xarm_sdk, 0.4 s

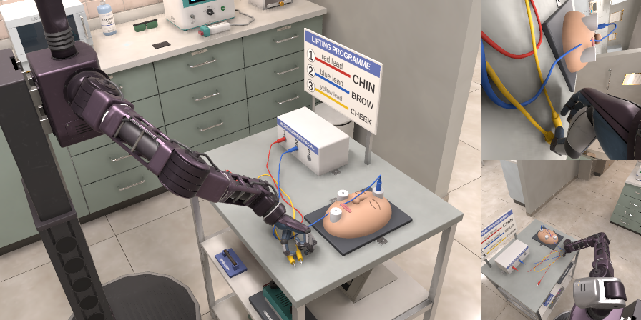R 406 -527 7, -24 -55 -80, 92 -40 0, 11, tips 11 23 89, 14 57 92, 5 37 63, -8 34 56, -18 33 50. Base. Camera -95 -1254 938, 36 74 -57, 87 -49 -8
arm.set_servo_cartesian([405.5, -527.1, 7.4, 179.9, 37.2, 66.5])
arm.set_gripper_position(114)
arm.move_thumb(11.4, 23.3, 89.0)
arm.move_index(14.2, 56.7, 91.9)
arm.move_middle(5.4, 36.6, 62.6)
arm.move_ring(-8.2, 34.0, 55.7)
arm.move_little(-17.9, 32.8, 49.8)
base.move(0.0, 0.0, 0.0)

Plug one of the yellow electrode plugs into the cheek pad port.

arm.set_servo_cartesian([403.4, -527.9, -1.8, 180.0, 37.0, 66.6])
arm.set_gripper_position(30)
arm.move_thumb(14.3, 27.1, 90.3)
arm.move_index(15.0, 47.8, 92.0)
arm.move_middle(5.4, 36.7, 63.0)
arm.move_ring(-8.2, 34.1, 56.0)
arm.move_little(-17.9, 32.8, 50.2)
base.move(0.0, 0.1, 0.0)
